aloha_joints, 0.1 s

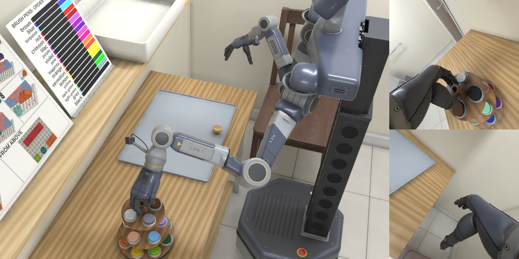R joints 6 12 33 119 16 -100 -33, 402 -341 118, 0 0 -100, 100 0 0, 96, tips 15 -12 123, 21 106 124, 4 106 125, -13 107 122, -28 104 102. L joints 68 68 -60 70 22 -93 65, 482 616 193, 1 2 -100, -15 -99 -2, 21, tips 15 -28 124, 23 -65 125, 6 -64 125, -10 -43 56, -22 -42 51. Torso joints 557. Base. Camera 63 1384 1357, 22 -68 -70, -95 -31 0
[1.193, 1.189, -1.047, 1.224, 0.378, -1.627, 1.140, 0.22, 0.015, -0.028, 0.124, 0.023, -0.065, 0.125, 0.006, -0.064, 0.125, -0.010, -0.043, 0.056, -0.022, -0.042, 0.051, 0.097, 0.217, 0.576, 2.079, 0.285, -1.739, -0.570, 1.00, 0.015, -0.012, 0.123, 0.021, 0.106, 0.124, 0.004, 0.106, 0.125, -0.013, 0.107, 0.122, -0.028, 0.104, 0.102, 0.557, 0.000, 0.000, 0.000]

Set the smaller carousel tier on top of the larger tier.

[1.189, 1.163, -1.056, 1.212, 0.358, -1.607, 1.155, 0.07, 0.017, -0.050, 0.116, 0.021, -0.052, 0.121, 0.006, -0.054, 0.121, -0.011, -0.042, 0.056, -0.022, -0.042, 0.051, 0.097, 0.217, 0.576, 2.079, 0.284, -1.739, -0.570, 1.00, 0.015, -0.012, 0.123, 0.021, 0.106, 0.124, 0.004, 0.106, 0.125, -0.013, 0.107, 0.122, -0.028, 0.104, 0.102, 0.557, 0.000, 0.000, 0.000]
